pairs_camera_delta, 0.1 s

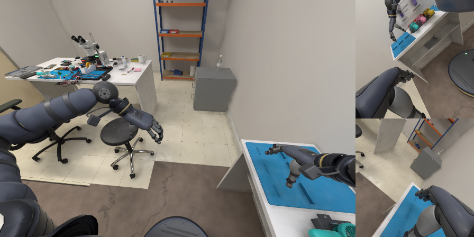R 366 175 431, 0 73 69, -1 -69 73, 96, tips 15 -12 123, 21 106 124, 4 106 125, -13 107 122, -28 104 102. L -133 82 493, 0 73 69, -98 -13 14, 96, tips 15 12 123, 21 -106 124, 4 -106 125, -12 -107 122, -28 -104 102. Base. Head 11 44. Camera 537, 0 -72 -69

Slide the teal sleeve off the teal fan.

R: position x=+1 y=+0 z=-1 rotation rx=+0.1 ry=+0.0 rz=+0.0 | L: position x=+1 y=+0 z=-1 rotation rx=+0.1 ry=+0.0 rz=+0.0 | base forward=+0 left=+0 turn_left=-3.7
